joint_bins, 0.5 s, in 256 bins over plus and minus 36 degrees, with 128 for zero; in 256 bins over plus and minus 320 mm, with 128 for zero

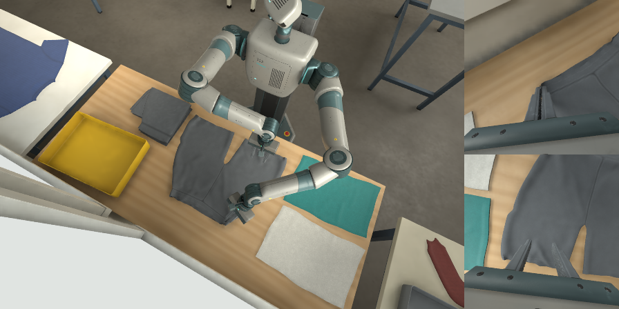R joints 108 -2 -102 101 100 -75 97, 483 139 902, 8 0 -100, 5 -100 0, 54. L joints 96 30 -112 82 79 -43 35, 822 146 829, 49 -23 -84, -43 -90 0, 4. Torso joints 605. Base. Camera 937 221 1986, -34 -17 -92, -48 88 1

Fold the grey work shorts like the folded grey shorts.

121 87 131 100 139 129 150 108 128 128 128 128 128 128 128 4 128 128 128 128
